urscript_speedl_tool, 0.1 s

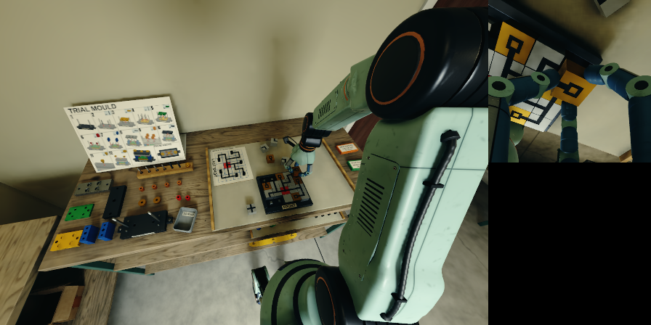R 226 603 407, -1 100 0, 98 1 20, 31, tips 0 -19 145, 22 12 146, -22 12 147. Base. Camera 682, 0 80 59, 100 0 0

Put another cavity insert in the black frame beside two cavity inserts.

speedl(in_tool([0.000, -0.002, 0.007, 0.00, 0.00, 0.00]), a=5)
rq_move(227)
set_thumb([0.000, 0.000, 0.000])
set_index([0.000, 0.000, 0.000])
set_middle([0.000, 0.000, 0.000])
set_base([0.000, 0.000, 0.00])
